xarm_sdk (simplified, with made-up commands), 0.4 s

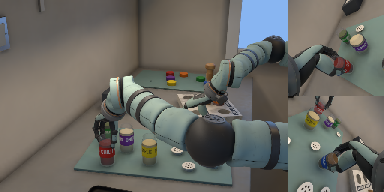R 550 44 77, 0 0 -100, 99 12 0, 37, tips 13 14 104, 20 63 105, 5 63 105. L 714 271 78, 0 0 -100, -97 26 0, 37, tips 13 -15 104, 20 -64 105, 5 -65 105. Base. Camera 162 933 530, 51 -79 -35, -84 -54 -1
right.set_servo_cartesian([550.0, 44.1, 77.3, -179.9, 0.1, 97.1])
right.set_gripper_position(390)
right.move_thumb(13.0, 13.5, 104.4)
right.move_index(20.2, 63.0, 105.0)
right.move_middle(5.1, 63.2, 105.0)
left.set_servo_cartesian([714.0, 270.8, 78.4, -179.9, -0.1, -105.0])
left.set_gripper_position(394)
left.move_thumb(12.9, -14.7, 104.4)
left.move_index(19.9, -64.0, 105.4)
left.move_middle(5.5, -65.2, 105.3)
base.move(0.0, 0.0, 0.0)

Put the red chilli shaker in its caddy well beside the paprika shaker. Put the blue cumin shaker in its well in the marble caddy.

right.set_servo_cartesian([571.6, 39.3, 128.9, -179.9, 0.1, 99.5])
right.set_gripper_position(234)
right.move_thumb(14.0, 34.0, 99.4)
right.move_index(18.9, 52.1, 102.9)
right.move_middle(5.1, 52.3, 102.0)
left.set_servo_cartesian([705.9, 260.1, 148.9, -179.9, -0.2, -106.1])
left.set_gripper_position(237)
left.move_thumb(13.4, -30.0, 101.8)
left.move_index(18.9, -58.1, 104.4)
left.move_middle(5.5, -57.3, 103.3)
base.move(0.2, 0.1, 0.0)
